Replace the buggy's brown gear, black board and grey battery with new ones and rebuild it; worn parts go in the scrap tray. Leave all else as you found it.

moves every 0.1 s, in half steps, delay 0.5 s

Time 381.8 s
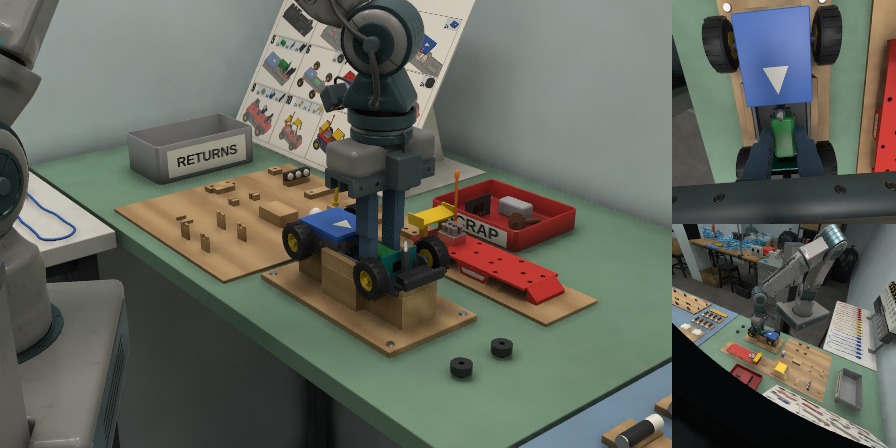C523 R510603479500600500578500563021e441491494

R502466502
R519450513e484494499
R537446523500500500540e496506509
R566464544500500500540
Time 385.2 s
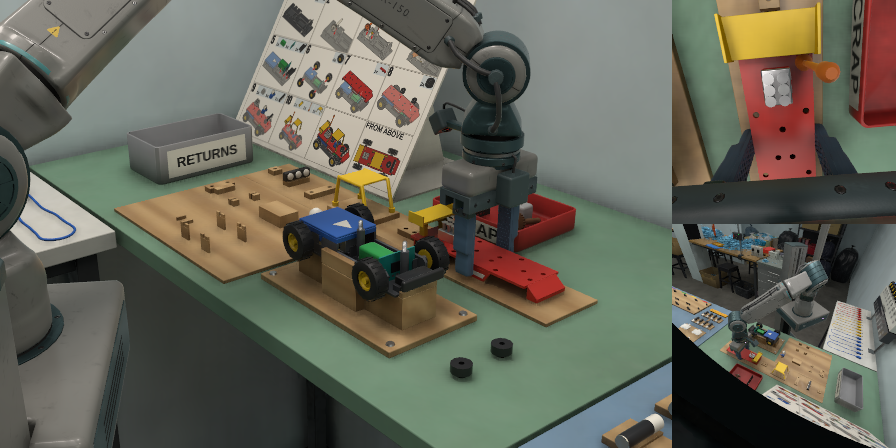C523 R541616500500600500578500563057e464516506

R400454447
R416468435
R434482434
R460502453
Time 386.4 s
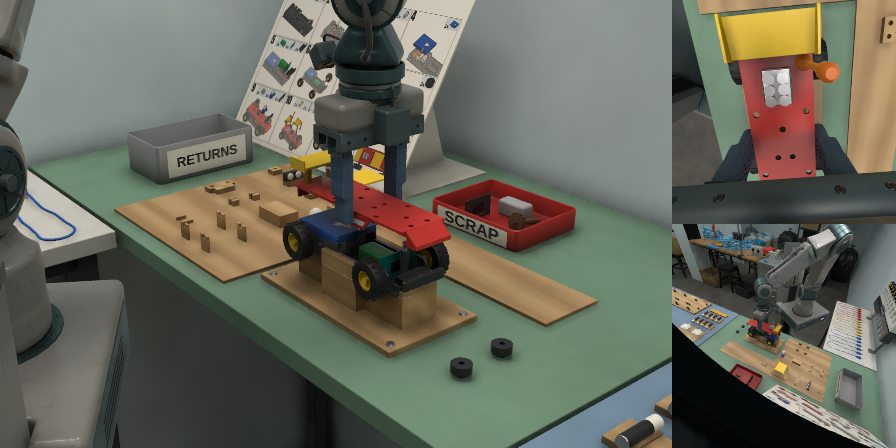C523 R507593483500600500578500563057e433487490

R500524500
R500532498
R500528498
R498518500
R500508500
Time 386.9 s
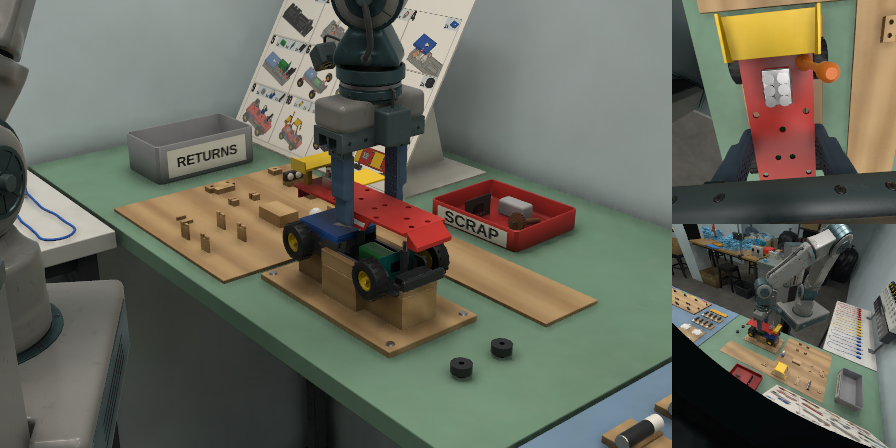C523 R507593483500600500578500563057e433487491

R500506500
R500506500
hold
R500500500
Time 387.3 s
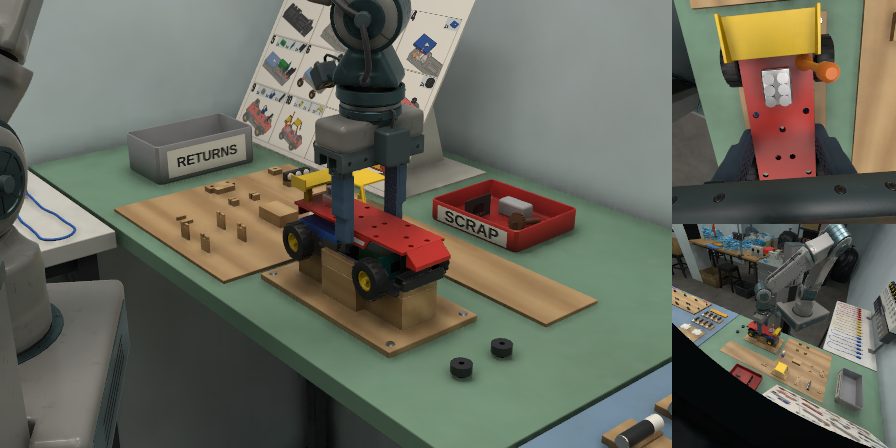C523 R507599482500600500578500563057e436489493

hold
hold
R500500500500500500513
hold
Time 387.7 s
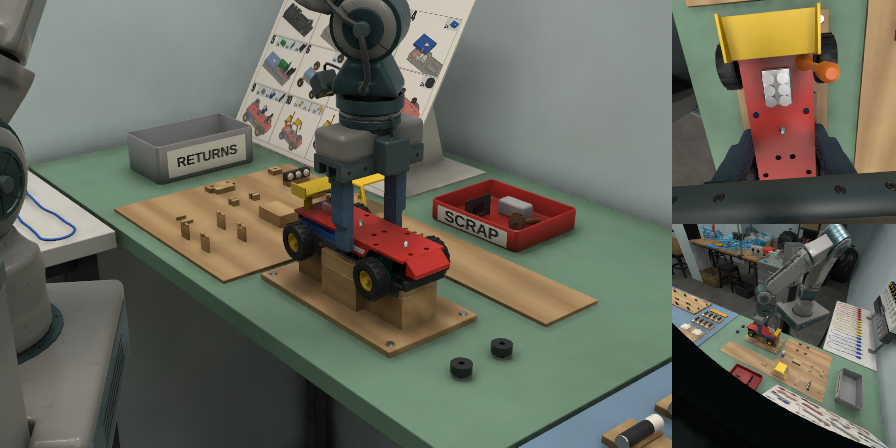C523 R507601483500600500578500563057e437489493

hold
hold
R500490500
R500476500e485494497
R500468488500494500500
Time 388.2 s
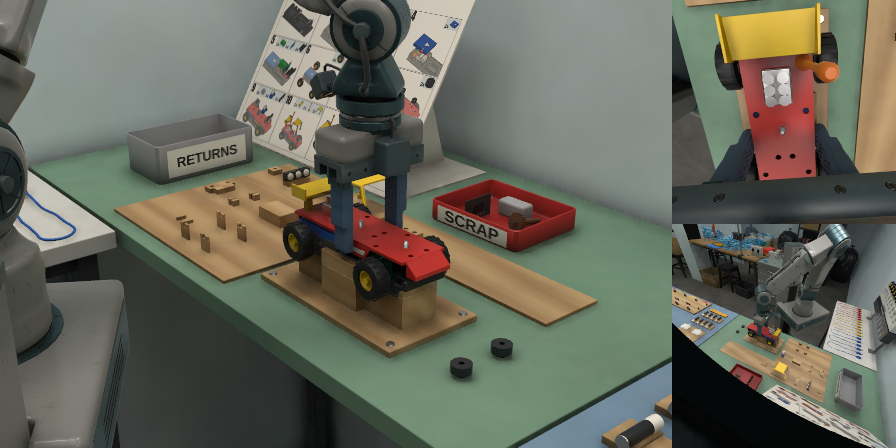C523 R507601482500600500578500563070e437489493

R502472467500482500500
R505478446500456500460
R512484428500428500460
R523490420500408500472
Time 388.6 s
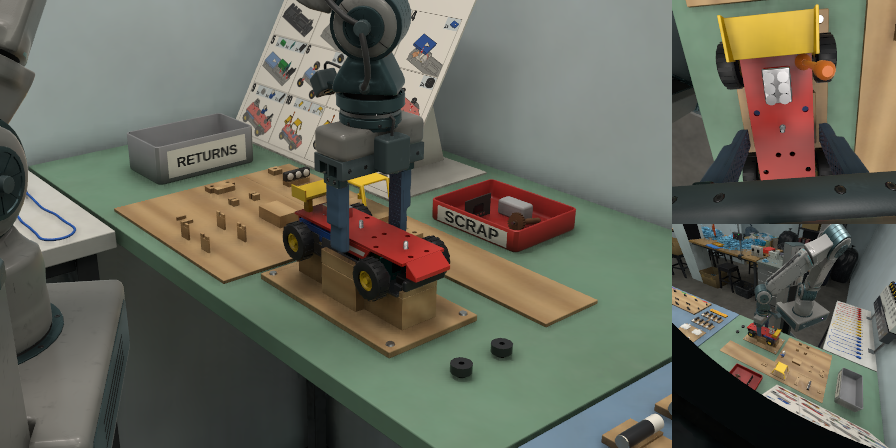C523 R507599482500600500578500563070e437489493

R532496416500400502500
R541502420500398502500
R546512423500396500500
R552526432500396500500
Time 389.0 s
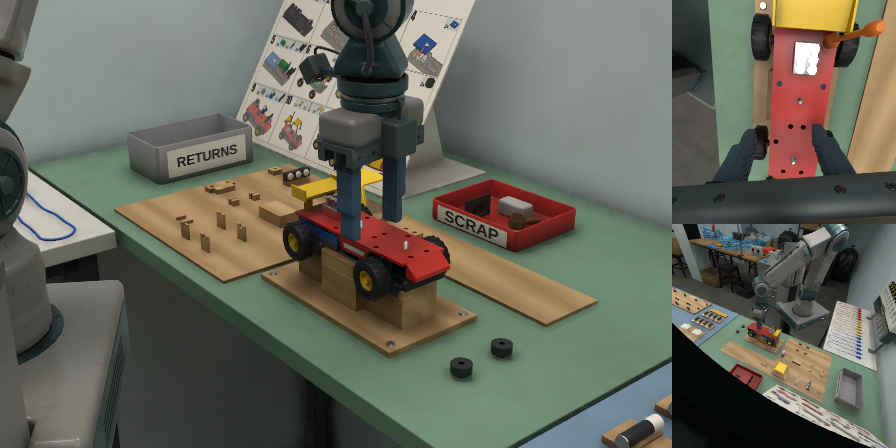C523 R507594476500600500567500574055e436486487

R554540442500396500500
R548554456502400500500
R537564470502406498500
R523564483500426498500
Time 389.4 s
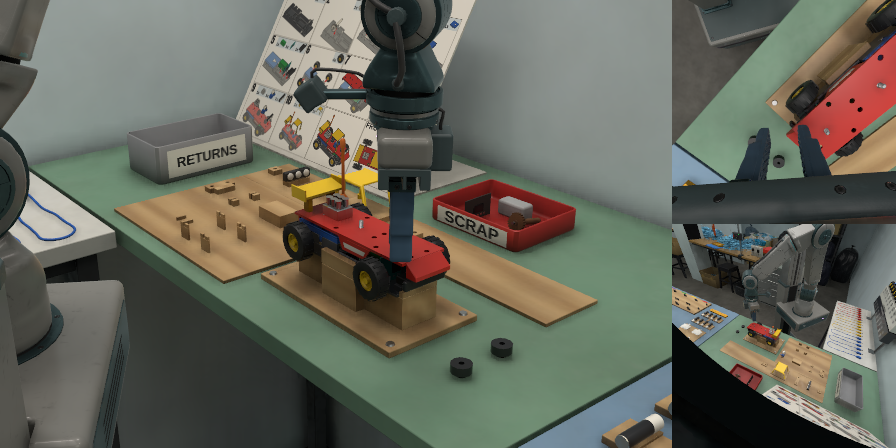C523 R515593457500600500493500600027e444483475

R511552494500458498500e536524497
R504534499500484500500e521516504
hold
R500504500
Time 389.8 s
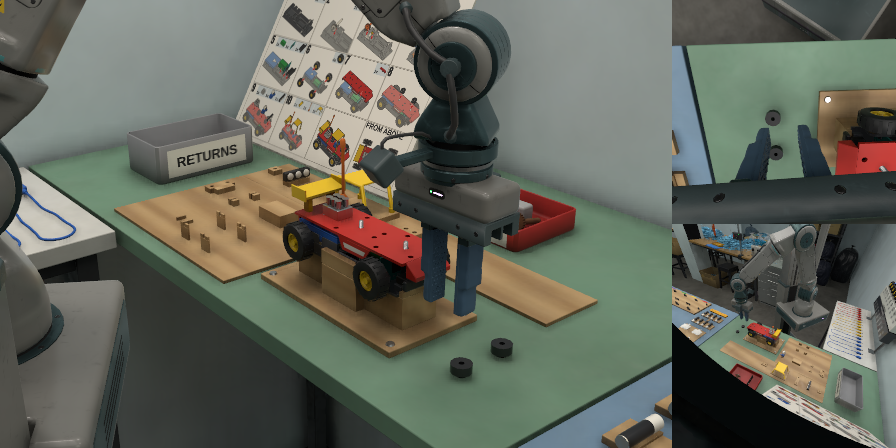C523 R526603446499600500428499569027e459488467

hold
R498500500
hold
hold
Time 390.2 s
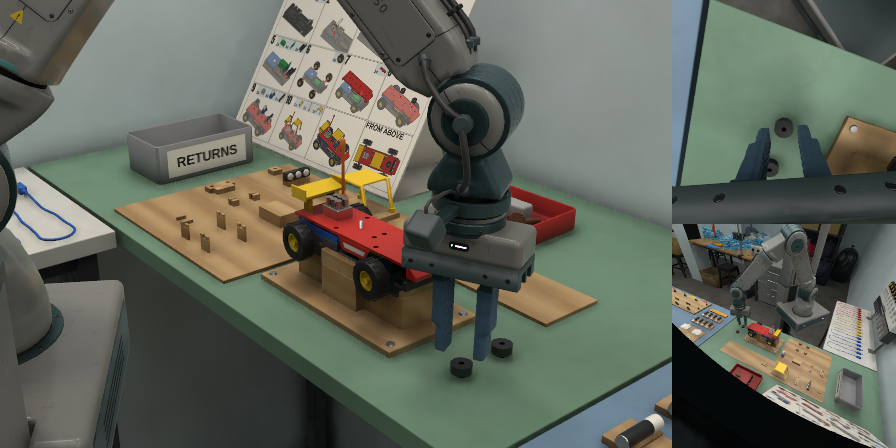C523 R528613444500600500411500546027e467494465

hold
R498498500
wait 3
R502510500
R502520500
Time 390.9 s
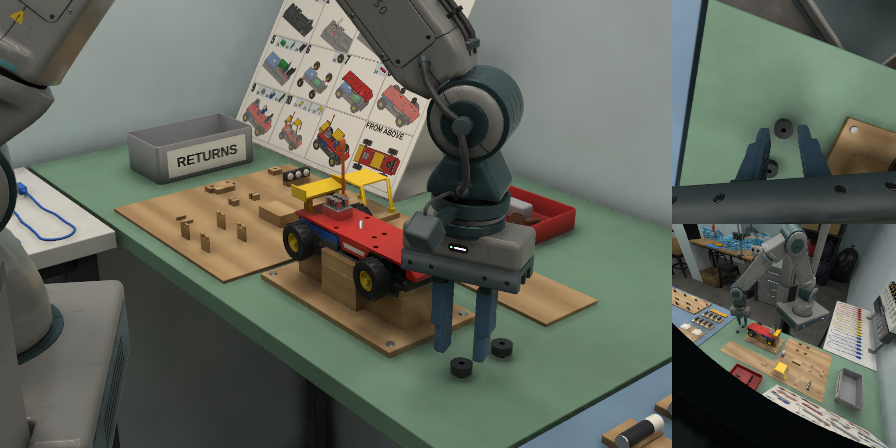C523 R528613444500600500412500547027e467494465

R502524500
R500520500
R500512500
R500506500500500500473
hold
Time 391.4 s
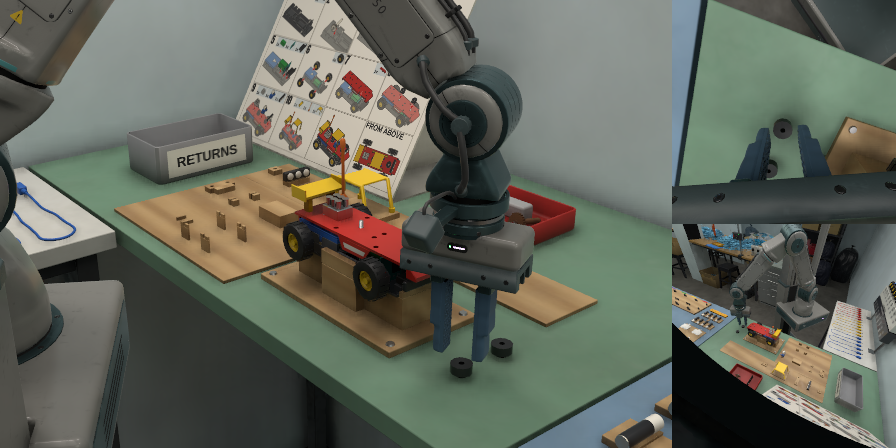C523 R528613444500600500412500547027e468494465

hold
hold
hold
hold
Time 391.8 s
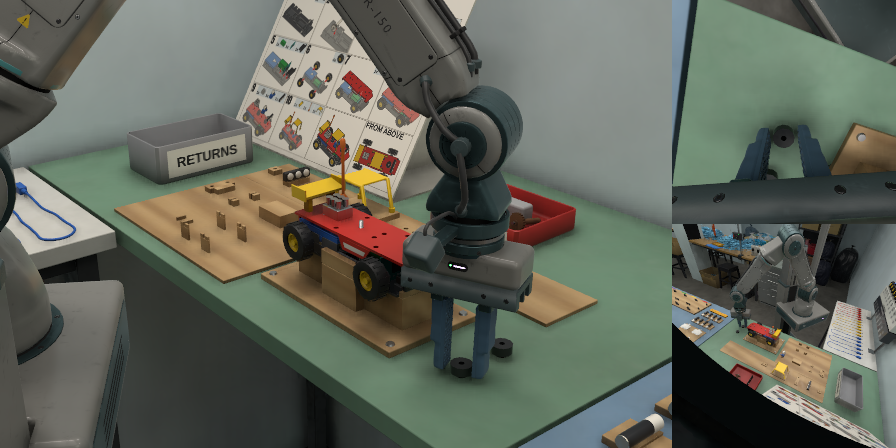C523 R528617444500600500412500547027e470496465

R500496500
R500482500
R500466502500496500500
R495448507500480500500
R493434514500460500500
R484428530500432500500
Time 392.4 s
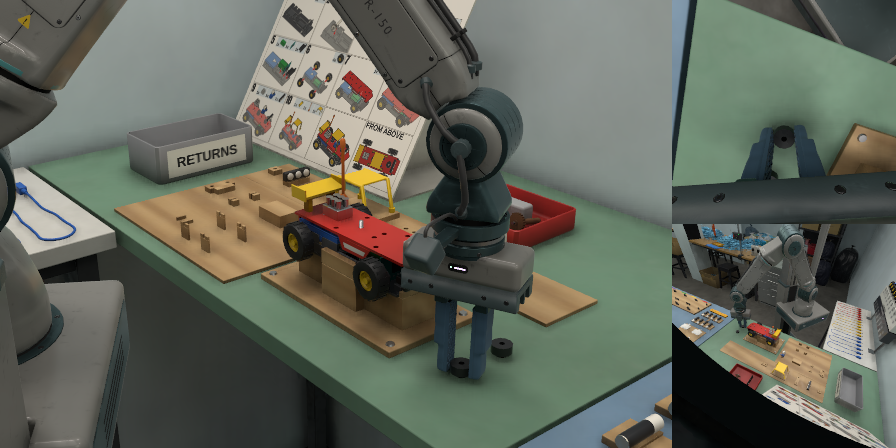C523 R528618444500600500412500547021e470496465

R475432546500412500500
R465442558502402500500
R462450565502400502500
R459458571500400502500
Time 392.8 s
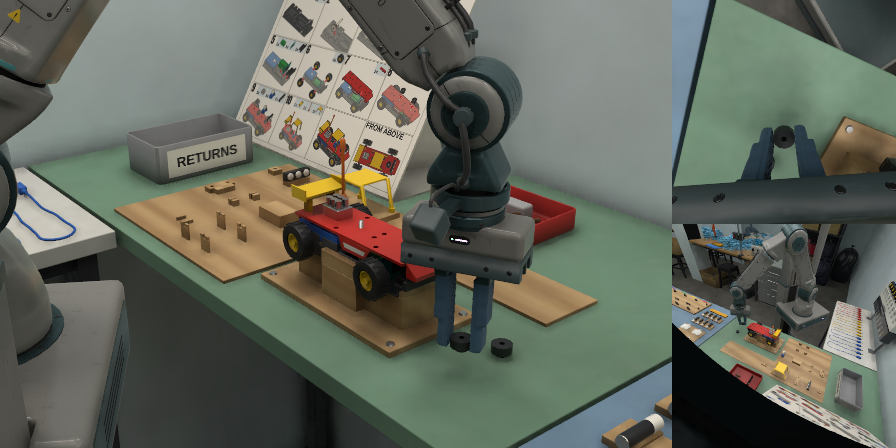C523 R527609445500600500407500537021e466493464

R458466576500400500500
R456472576500400500500
R458476576500400500500
R459484571500408502500
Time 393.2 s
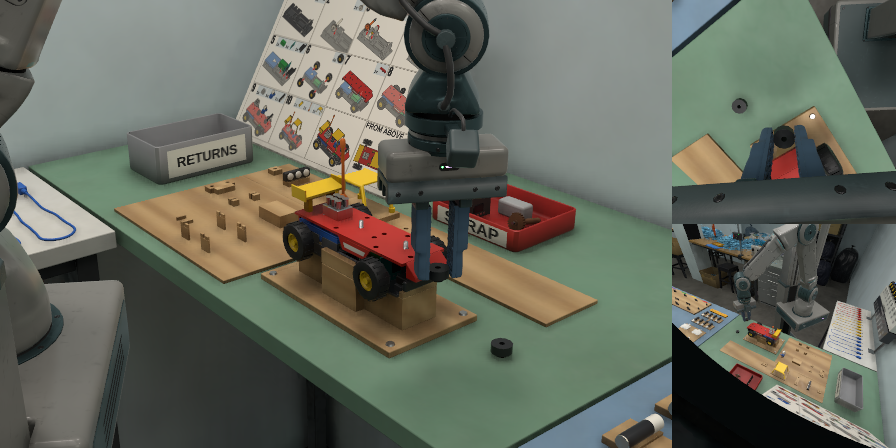C523 R521596455500600500403500474021e453484461

R464490564502422502500
R473498550502450502500
R481506536500478500500
R489506518500494500500
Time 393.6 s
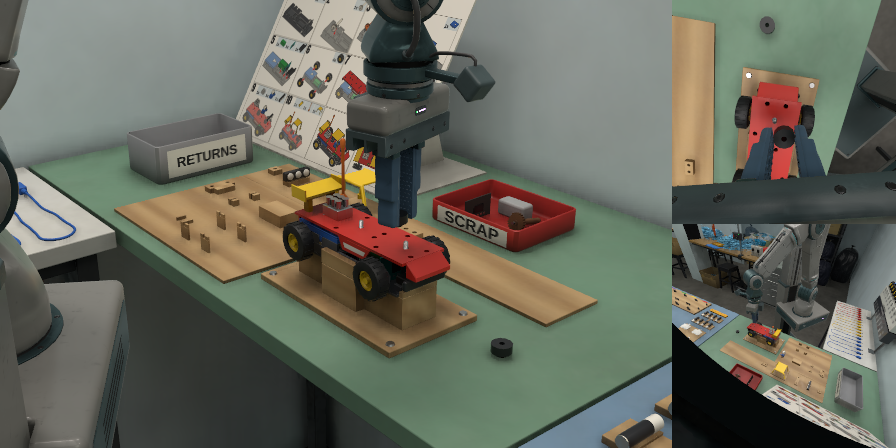C523 R512588471500600499446500416021e443479459

hold
hold
R500500500
hold
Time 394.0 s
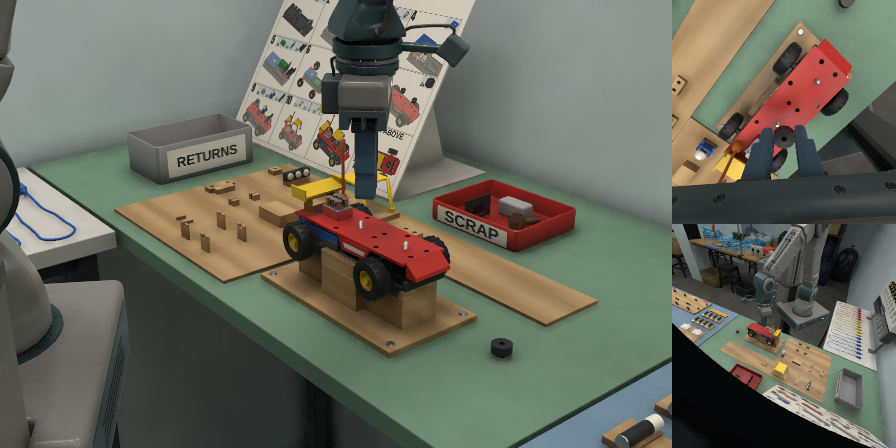C523 R506587484500600500492500400021e438478459

hold
hold
R502502500
hold
hold
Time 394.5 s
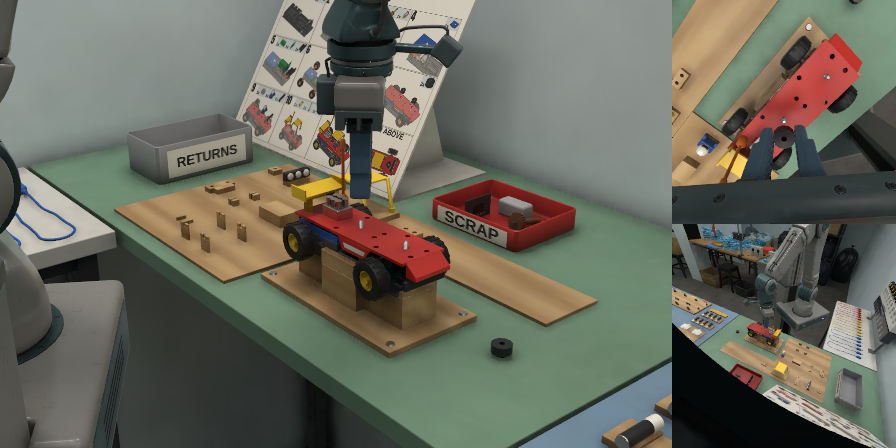C523 R505587485500600500493500400021e438478460

hold
R500514500
R500528500
R500534500
R500530500
R498520498
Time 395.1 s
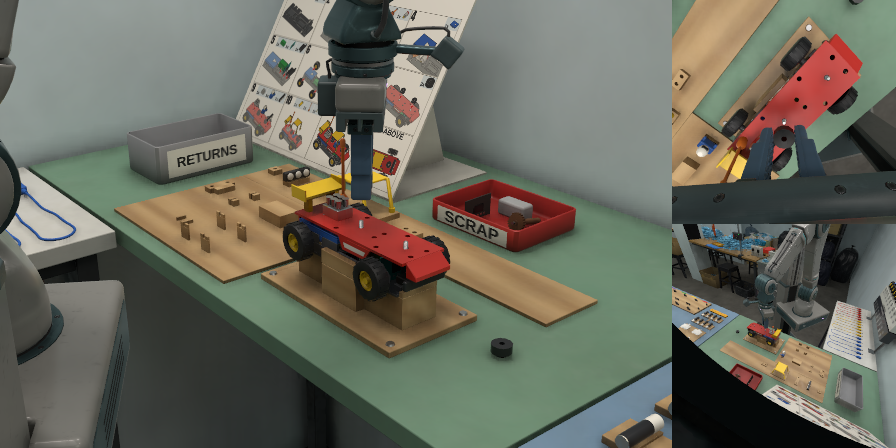C523 R505588485500600500493500400021e438478460

R498510498
R500506500
R500506500500508500500
R500504500500550500500
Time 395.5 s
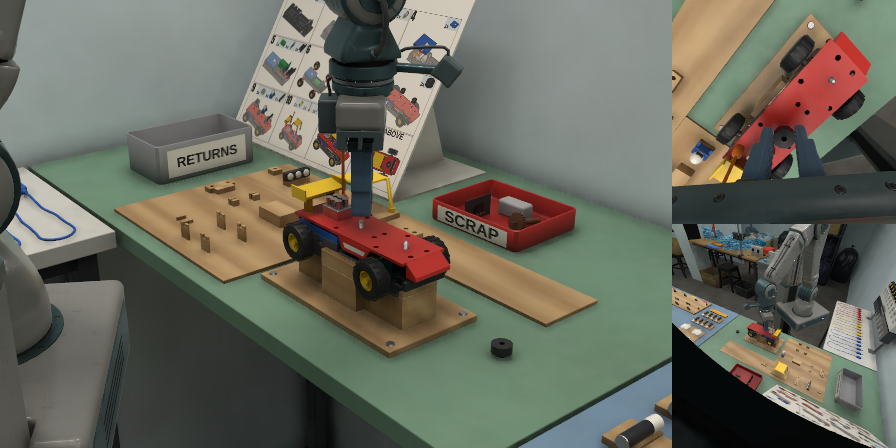C523 R505593485500600500493500400021e441479461

R500504500500594500500
R500504500500616500500
R500504500500622500500
R500504500498624500500
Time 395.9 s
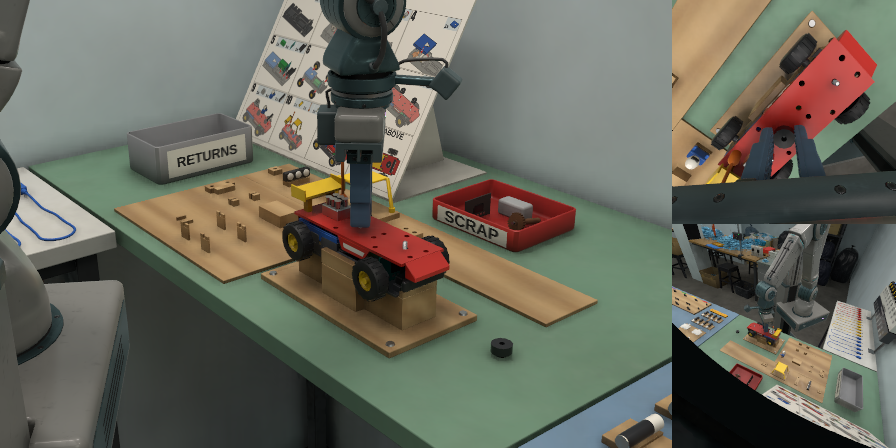C523 R505595485500600500493500400021e442480462

R500504502498624500500
R500504502498622498500
R500504500498622500500
R500504500500622500500
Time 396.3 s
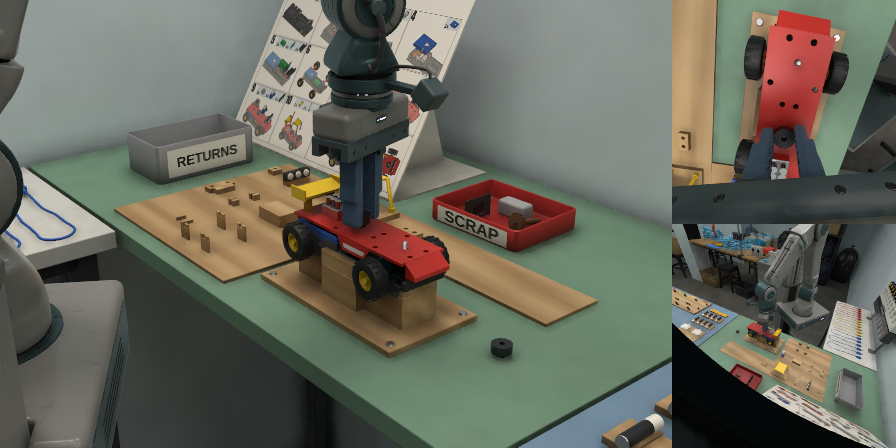C523 R505596485500600500432500426021e441480464

R500504500500624500500
R500504500500624500500
R500504500498622500500e492506532
R502504500498622500500
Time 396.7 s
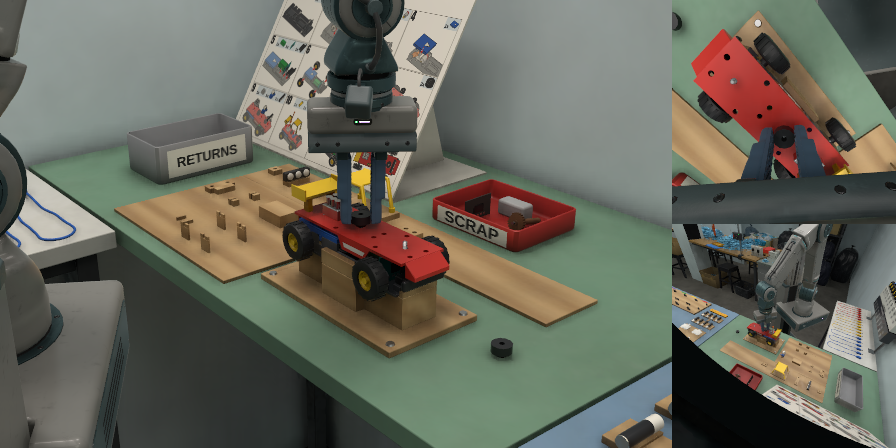C523 R505596485500600500400500507021e440480467

R502504500498624500500
R502504500498624498500
R500504500498622498500
R500504500498622500500
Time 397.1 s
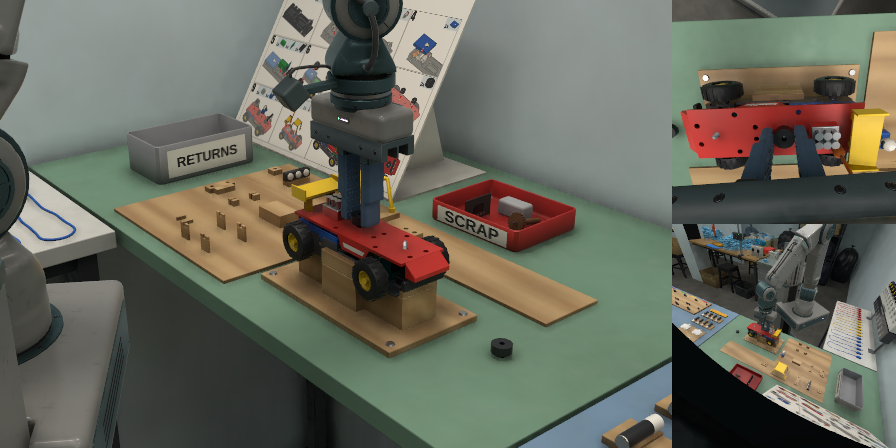C523 R505596485500600500443500582021e439481471

R500504500498624500500
R500504500498624500500
R500504500498622500500
R500504500498622500500e488526560
